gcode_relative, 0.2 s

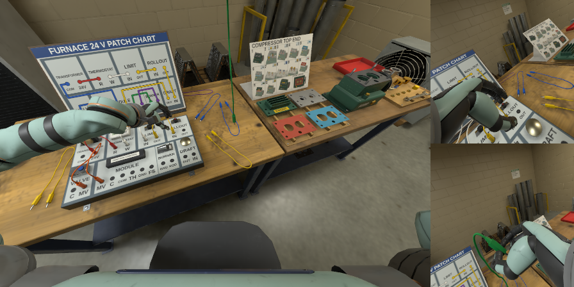R 504 -61 589, 45 76 -46, 86 -50 0, 3, tips 15 27 90, 16 47 92, 5 37 53. L 479 170 207, 17 -35 -92, -98 -6 -16, 37, tips 13 -15 104, 20 -64 105, 5 -64 105. Base. Head 0 49. Camera 119 1 572, 58 0 -81, 0 -100 0

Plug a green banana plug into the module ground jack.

T1 G91 G1 X0.0 Y0.0 Z0.0 A0.0 B0.0 C0.0 S0.0
T2 G91 G1 X0.0 Y0.0 Z0.0 A0.0 B0.0 C0.0 S37.0
